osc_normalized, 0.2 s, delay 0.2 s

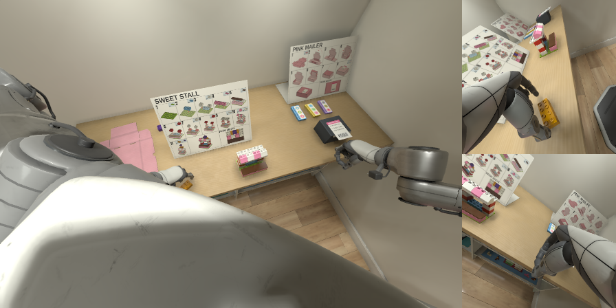R 532 -252 163, 0 0 -100, 78 63 0, 0, tips 19 46 122, 19 59 123, 7 47 73, -11 45 66. L 225 309 45, 0 0 -100, -93 36 0, 51, tips 11 -5 134, 16 -98 136, 7 -47 80, -11 -43 72. Base. Head 24 61. Camera 113 27 719, 44 20 -88, 41 -91 0

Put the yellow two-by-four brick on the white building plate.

[0.000, 0.000, 0.000, 0.000, 0.000, 0.000, 1.00, 0.000, 0.000, 0.000, 0.000, 0.000, 0.000, 0.000, 0.000, 0.000, 0.000, 0.000, 0.000, -0.001, -0.004, -0.036, 0.000, 0.000, 0.000, 0.01, 0.000, 0.000, 0.000, 0.000, 0.000, 0.000, 0.000, 0.000, 0.000, 0.000, 0.000, 0.000, 0.000, 0.000, 0.000, 0.000, 0.000]
